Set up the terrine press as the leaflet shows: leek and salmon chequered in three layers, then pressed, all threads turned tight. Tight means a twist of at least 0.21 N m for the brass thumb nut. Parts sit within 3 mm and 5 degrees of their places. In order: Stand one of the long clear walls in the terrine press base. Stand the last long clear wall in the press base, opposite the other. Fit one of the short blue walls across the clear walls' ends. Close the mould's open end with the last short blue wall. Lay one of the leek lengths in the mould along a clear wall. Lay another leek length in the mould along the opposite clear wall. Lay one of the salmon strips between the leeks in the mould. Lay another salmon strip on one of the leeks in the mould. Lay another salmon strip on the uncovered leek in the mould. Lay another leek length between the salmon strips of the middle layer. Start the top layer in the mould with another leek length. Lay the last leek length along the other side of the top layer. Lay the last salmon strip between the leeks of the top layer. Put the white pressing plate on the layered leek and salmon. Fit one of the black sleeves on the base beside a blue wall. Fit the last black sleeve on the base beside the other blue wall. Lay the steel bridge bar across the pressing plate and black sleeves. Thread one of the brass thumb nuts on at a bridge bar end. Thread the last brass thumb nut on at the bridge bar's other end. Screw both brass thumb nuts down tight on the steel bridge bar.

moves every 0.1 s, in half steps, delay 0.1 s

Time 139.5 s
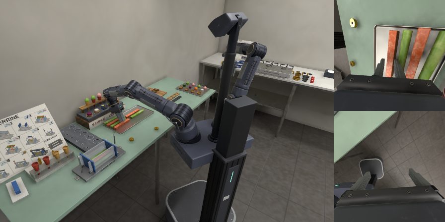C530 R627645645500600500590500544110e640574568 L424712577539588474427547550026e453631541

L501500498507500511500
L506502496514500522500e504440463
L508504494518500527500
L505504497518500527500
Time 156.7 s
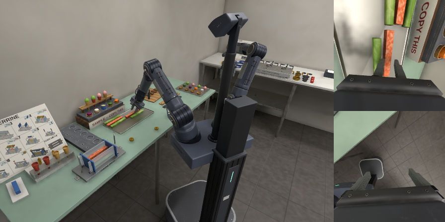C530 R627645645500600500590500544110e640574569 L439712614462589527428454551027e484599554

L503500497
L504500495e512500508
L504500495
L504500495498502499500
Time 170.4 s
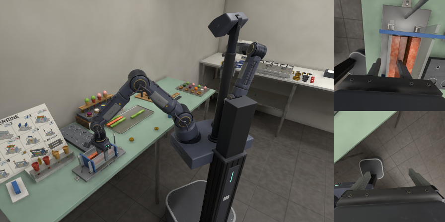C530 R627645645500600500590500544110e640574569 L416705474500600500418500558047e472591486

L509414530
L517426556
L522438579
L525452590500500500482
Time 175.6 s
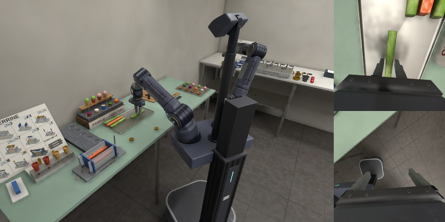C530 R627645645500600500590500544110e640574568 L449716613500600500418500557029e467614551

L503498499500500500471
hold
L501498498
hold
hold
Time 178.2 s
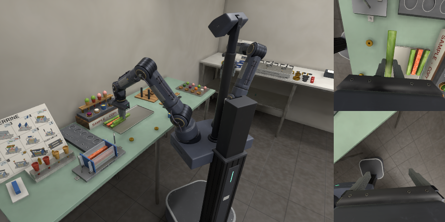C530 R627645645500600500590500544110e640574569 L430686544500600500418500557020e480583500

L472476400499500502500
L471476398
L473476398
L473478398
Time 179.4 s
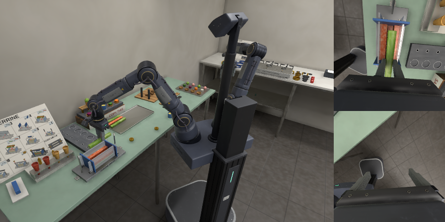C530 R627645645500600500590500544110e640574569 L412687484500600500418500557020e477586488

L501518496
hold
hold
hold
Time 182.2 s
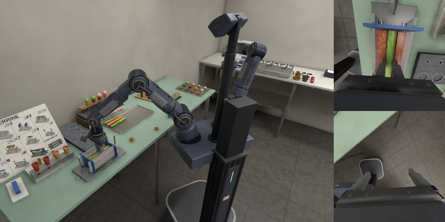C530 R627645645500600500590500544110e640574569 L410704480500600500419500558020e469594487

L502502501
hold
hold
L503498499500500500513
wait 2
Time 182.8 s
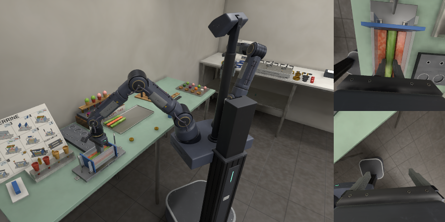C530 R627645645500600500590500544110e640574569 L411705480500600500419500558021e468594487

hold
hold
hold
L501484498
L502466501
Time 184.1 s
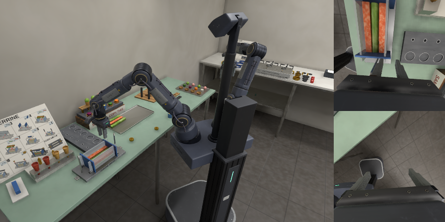C530 R627645645500600500590500544110e640574569 L410692509500600500419500559030e472589496

L499504605
L498506607
L498506607502502501500
L498506607
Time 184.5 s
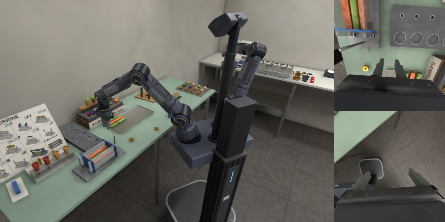C530 R627645645500600500590500544110e640574569 L409693533500600500420500560030e467592505

L498508607
L497508609500502500500
L499508605e476538553
L499508605
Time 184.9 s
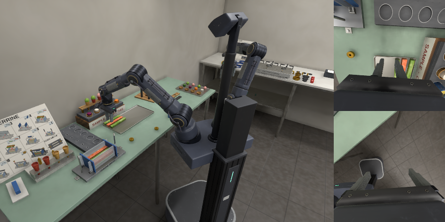C530 R627645645500600500590500544110e640574569 L408695557500600499421501561030e462599517

L498508607502502501500
L499506605
L499508603
L499506590
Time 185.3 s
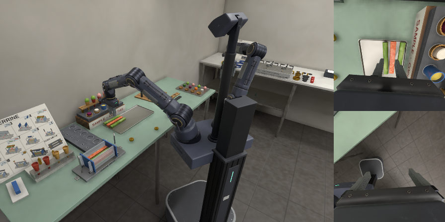C530 R627645645500600500590500544110e640574569 L408697580500600500421500562030e459609532

L499504567
L499502540
L501500517
L503498505500502500500
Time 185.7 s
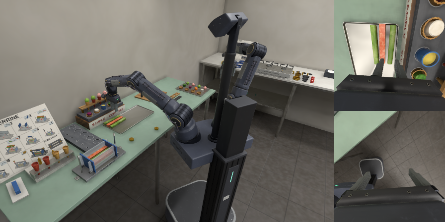C530 R627645645500600500590500544110e640574568 L408698593500600500421500562030e459615540

L500498500
hold
hold
hold
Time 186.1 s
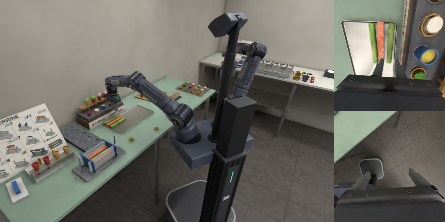C530 R627645645500600500590500544110e640574568 L407698594500600500422500562030e459616540

hold
hold
L501498496
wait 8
L501502498503500503496
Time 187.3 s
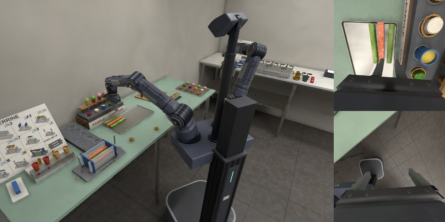C530 R627645645500600500590500544110e640574568 L407698594500600500422500562030e459616540

L499506496506500508500
L496510492510498514500
L492516491515498518500
L492520491518500521500
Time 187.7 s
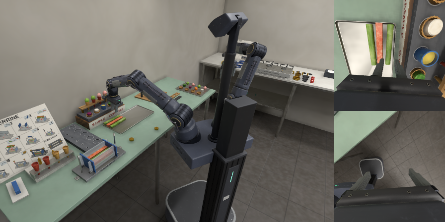C530 R627645645500600500590500544110e640574568 L406701593491599507422488561026e460610536

L492520491518500523500
L492518491518498523500
L492518491518498523500
L493516489518498523500
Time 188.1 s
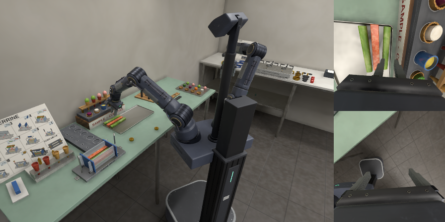C530 R627645645500600500590500544110e640574569 L404706591474594520425467558026e462605531

L494514492516500520500
L496510494512500515500
L497508495508500509500
L499508496
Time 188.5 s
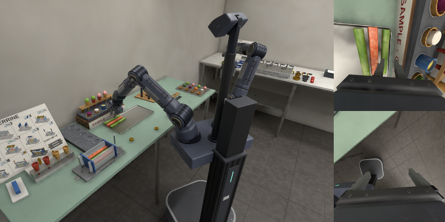C530 R627645645500600500590500544110e640574569 L403709590464589528430454554026e463603531

L501512498501500503500
L501514498
L503514499
L503510499
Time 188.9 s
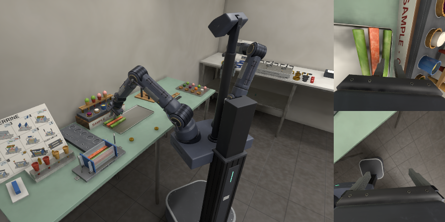C530 R627645645500600500590500544110e640574569 L403712589463588529430453554026e463604533

hold
L503500497
L506498494
L509498492
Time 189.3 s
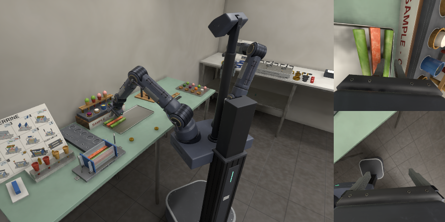C530 R627645645500600500590500544110e640574569 L404712589463588529430453554026e463604533

L509498492499500497500e496500492
L503500497491500489500e484514486
L496504501484500480500
L495506503481500475500
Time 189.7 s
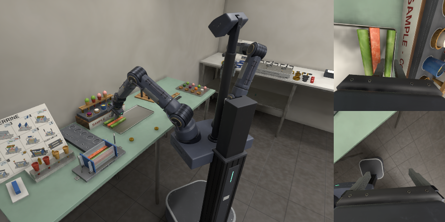C530 R627645645500600500590500544110e640574569 L404713589470592523427462557026e461607531

L497504501481500475500
L500504500481500475500
L500504500481500475500
L501506498481500475500
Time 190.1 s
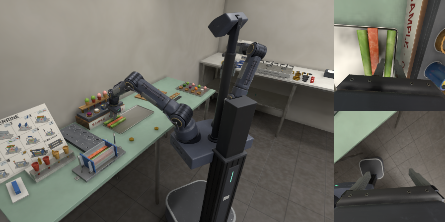C530 R627645645500600500590500544110e640574569 L403714589489599509422485560026e456616535

L503506499482500477500
L503506499488500485500
L503506499
hold
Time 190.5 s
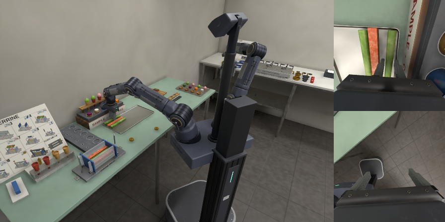C530 R627645645500600500590500544110e640574568 L404716589500600500421500561026e455625539

L501500498
hold
L501500498500500500474
hold
hold
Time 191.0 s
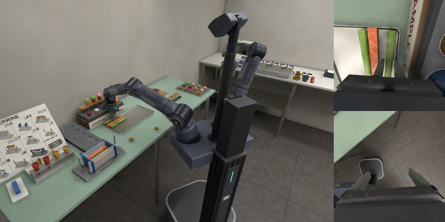C530 R627645645500600500590500544110e640574568 L403716589500600500421500561026e454625539

hold
hold
hold
hold
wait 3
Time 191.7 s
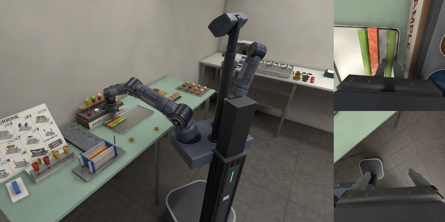C530 R627645645500600500590500544110e640574568 L403716589500600500421500561020e454625539

hold
hold
L501484498
L501468496
L503442491
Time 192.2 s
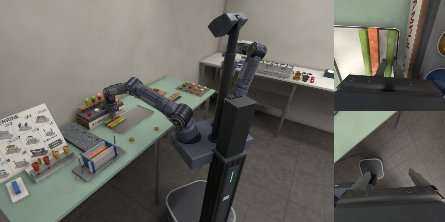C530 R627645645500600500590500544110e640574568 L403713589500600500421500561020e455623539

L505426478
L504432449
L506450420500498500500e507440435
L507464403
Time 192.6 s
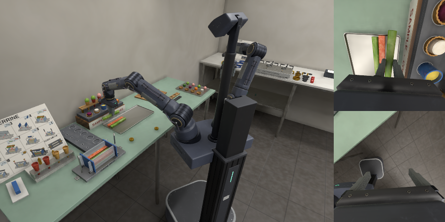C530 R627645645500600500590500544110e640574568 L404700579500600500420500561020e457611529

L508470399
L508472399
L509472398500498500500
L508472399
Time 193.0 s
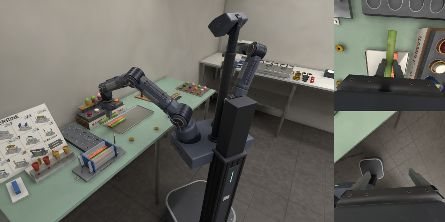C530 R627645645500600500590500544110e640574569 L406694557499600500420499560020e462599515

L508472399
L509472402
L509472398
L509472398500498500500
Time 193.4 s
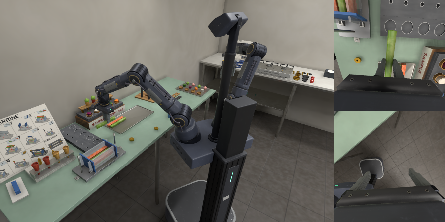C530 R627645645500600500590500544110e640574569 L407688535499600500420499560020e468591504

L508472401
L507472397
L509472398
L510472400498498499500
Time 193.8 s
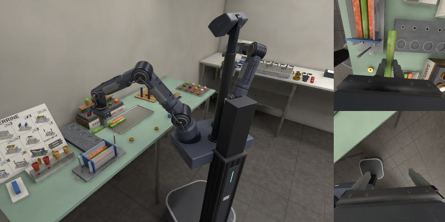C530 R627645645500600500590500544110e640574569 L408683513499600501419499559020e475586496

L508474399e523490470
L508482401
L506494405
L505528428500498500500
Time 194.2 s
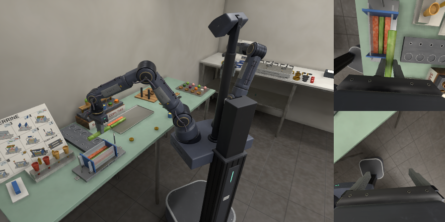C530 R627645645500600500590500544110e640574569 L410679491500600500419500558020e479584490

L506560458
L504558474
L502534488
L504516495
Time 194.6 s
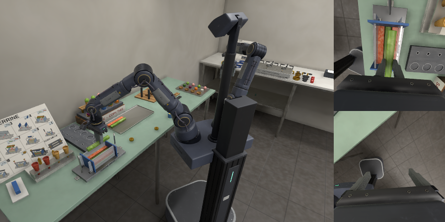C530 R627645645500600500590500544110e640574569 L410690485500600500418500558020e475588489

hold
L503498499
hold
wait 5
L495502490505500497500
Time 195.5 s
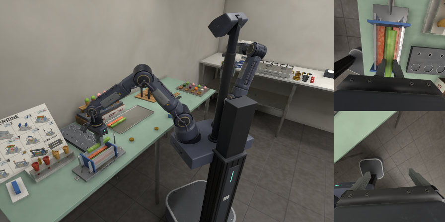C530 R627645645500600500590500544110e640574569 L410691485500600500418500558020e475588489

L489506482511500493500
L492510485
L497510491
L499508496
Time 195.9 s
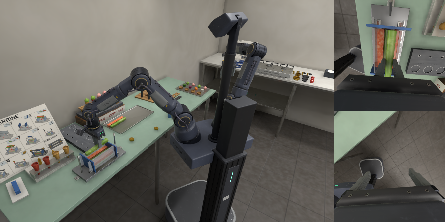C530 R627645645500600500590500544110e640574569 L408693482503600505418500558020e471591487

L499506496
L501510498497500503500
L503516499494500504500
L504526501494500504500
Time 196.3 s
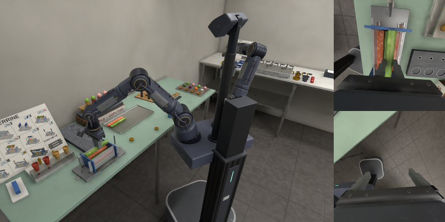C530 R627645645500600500590500544110e640574569 L408696482501600503418500558020e471592487

L504534501495500503500
L502528501497500501500
L501516498
hold
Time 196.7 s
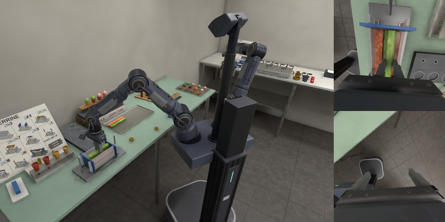C530 R627645645500600500590500544110e640574569 L408702482500600500418500558020e469594487

hold
L503498499
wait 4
L504498501
hold
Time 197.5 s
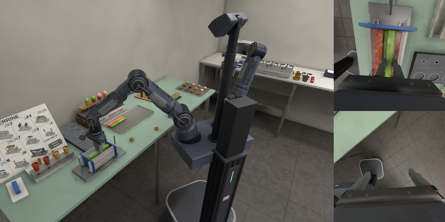C530 R627645645500600500590500544110e640574569 L408702482500600500418500558020e468594487

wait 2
L501498498500500500510
L501498498500500500504
L503494499
L503488499
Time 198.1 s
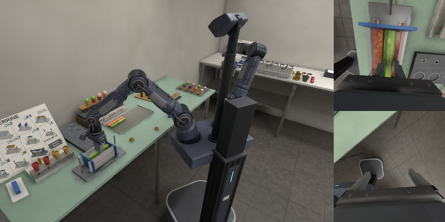C530 R627645645500600500590500544110e640574569 L408702482500600500418500558030e468594487

L504482495
L506476487
L510478482
L512486483
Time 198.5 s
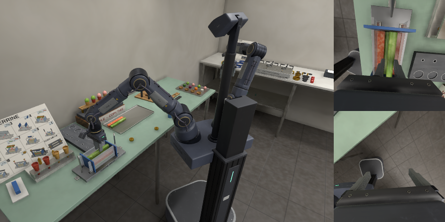C530 R627645645500600500590500544110e640574569 L409698480500600500418500558024e471592487

L508496488
hold
hold
L503498499500500500476
hold
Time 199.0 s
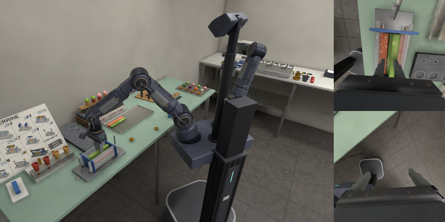C530 R627645645500600500590500544110e640574569 L410697478500600500418500558024e471591487

hold
hold
hold
hold
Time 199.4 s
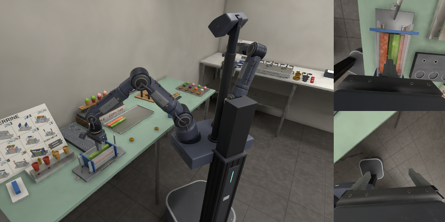C530 R627645645500600500590500544110e640574569 L410697478500600500418500558000e471591487

L503500499
L509504491
L516510484
L511526487
L501538496
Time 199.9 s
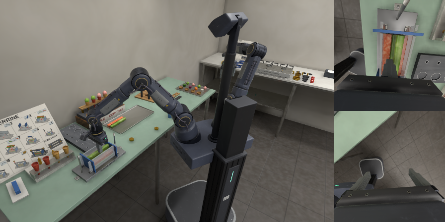C530 R627645645500600500590500544110e640574569 L412701476500600500418500558000e471592486

L492528506
L483508513
L483500513
L489498509
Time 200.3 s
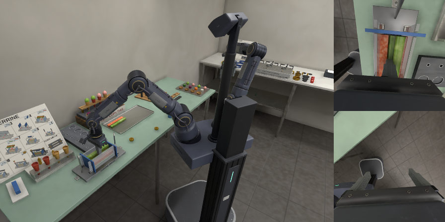C530 R627645645500600500590500544110e640574569 L409705478501600500418500558000e468595486

L494498504
L500498500
L503498497
L506496496
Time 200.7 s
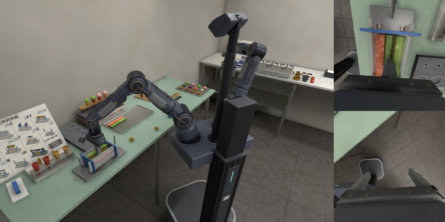C530 R627645645500600500590500544110e640574569 L408704479500600500418500558000e467595487

hold
hold
hold
L503486499
L502470501
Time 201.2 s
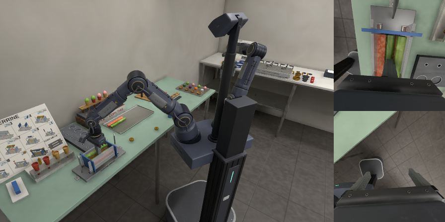C530 R627645645500600500590500544110e640574569 L409704479500600500418500558000e468595487

L502446513
L505436529
L509452560e525474513
L511478588500498500530
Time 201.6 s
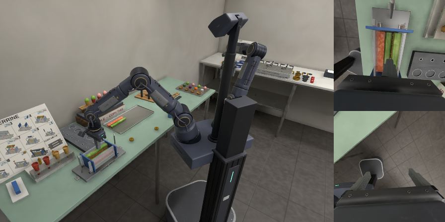C530 R627645645500600500590500544110e640574569 L409693483500600500418500558000e473589489

L511494601
L510500602
L513500601
L511502599
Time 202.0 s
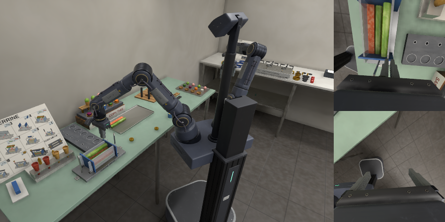C530 R627645645500600500590500544110e640574569 L411692506500600500418500557019e474587495

L513504601
L511506599500498500500
L513506601
L513508601
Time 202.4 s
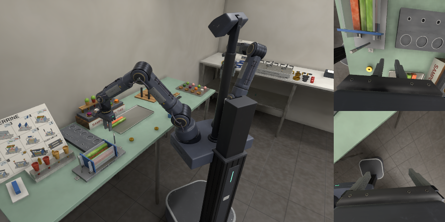C530 R627645645500600500590500544110e640574569 L413693528500600500417500556030e471589503

L511508599502498501500e480518534
L510508598
L510508598
L513508601
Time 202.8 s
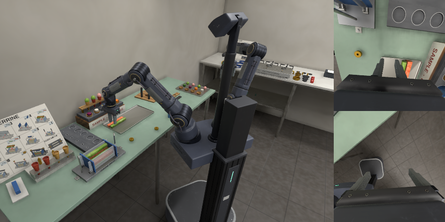C530 R627645645500600500590500544110e640574569 L416695551500600500417500555030e467593512

L513508599
L511508599500498500500
L511506594
L509506585
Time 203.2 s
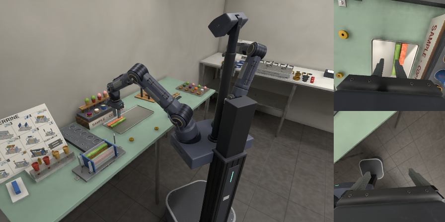C530 R627645645500600500590500544110e640574569 L418697573500600500416500555030e464600525

L508504559
L506502534
L501500515
hold
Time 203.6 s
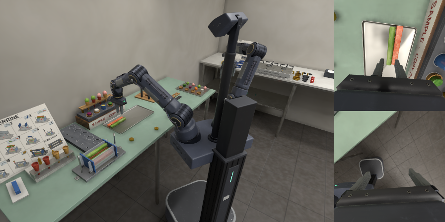C530 R627645645500600500590500544110e640574569 L419698584500600500416500555030e464603531

L502500501
hold
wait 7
L501500496499500497497
L502504494496500492500
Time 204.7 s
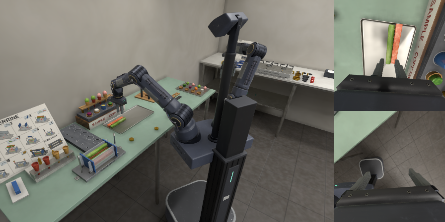C530 R627645645500600500590500544110e640574569 L419698585500600500416500555030e463603532

L501512492492500487500
L499516489487500481500
L500520487484500478500
L501520485485500476500
